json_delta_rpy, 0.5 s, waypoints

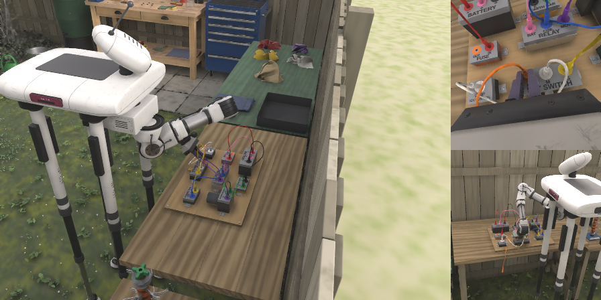R 361 307 882, 70 1 -71, 1 -100 0, 10. Base. Camera 869 -1113 1984, -22 79 -57, 96 29 4

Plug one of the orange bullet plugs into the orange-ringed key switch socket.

{"arm": {"position": {"x": -1.8, "y": -0.4, "z": -17.1}, "rotation": {"roll": -0.1, "pitch": 0.7, "yaw": 0.1}, "grip": 0.00}, "base": {"forward": 0.1, "left": -0.1, "turn_left": 0.0}}
